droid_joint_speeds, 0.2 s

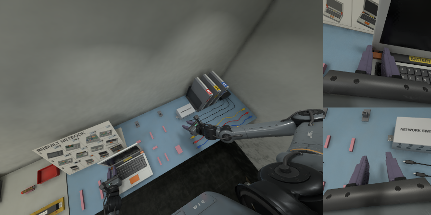R joints 21 77 -84 120 15 -29 -115, 362 -305 136, 64 21 -74, 31 -95 -1, 38. L joints -11 48 -66 96 54 -16 -135, 339 292 47, 88 1 -48, 1 -100 0, 23. Torso joints 586. Base. Camera 217 -28 900, 41 -21 -89, -45 -89 0

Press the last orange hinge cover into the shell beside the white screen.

[0.00, -0.01, 0.00, 0.00, 0.00, 0.00, 0.00, 0.60, -0.01, 0.02, 0.00, 0.04, 0.03, -0.02, -0.04, 0.60, 0.001, 0.000, 0.000, 0.00]
